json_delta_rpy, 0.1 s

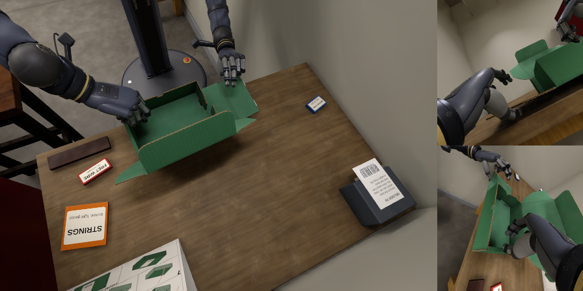R 606 -235 111, 9 -3 -100, 37 93 1, 19, tips 15 30 124, 23 65 125, 7 64 125, -10 40 66, -21 39 60. L 592 58 53, 84 -37 -41, -40 10 -91, 73, tips 15 -3 124, 24 -91 125, 6 -91 125, -10 -40 66, -21 -39 60. Base. Camera 957 -207 631, -32 23 -92, 48 87 5

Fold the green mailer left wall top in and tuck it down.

{"right": {"position": {"x": 1.4, "y": 7.2, "z": 0.9}, "rotation": {"roll": 0.6, "pitch": 1.5, "yaw": -4.9}, "grip": 0.22}}
